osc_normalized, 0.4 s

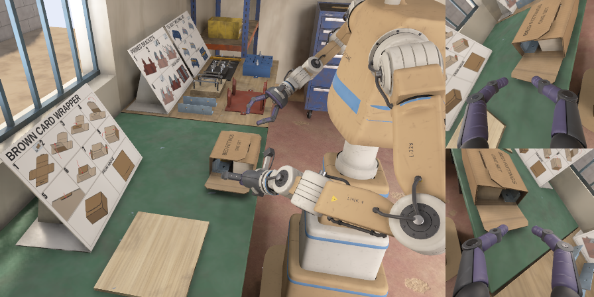R 350 -202 83, 64 58 -50, 76 -43 49, 41, tips 0 -29 146, 0 29 147. L 358 206 83, 62 -61 -49, -78 -40 -48, 41, tips 0 29 146, 0 -28 147. Base. Camera 259 987 664, 15 -84 -52, -98 -19 2

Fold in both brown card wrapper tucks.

[-0.058, 0.034, -0.043, 0.229, 0.220, -0.313, 0.60, 0.000, 0.062, -0.014, 0.000, -0.089, -0.021, -0.063, -0.033, -0.050, -0.210, 0.223, 0.299, 0.51, 0.000, -0.011, 0.004, 0.000, 0.004, 0.000, 0.000, 0.000, 0.000]
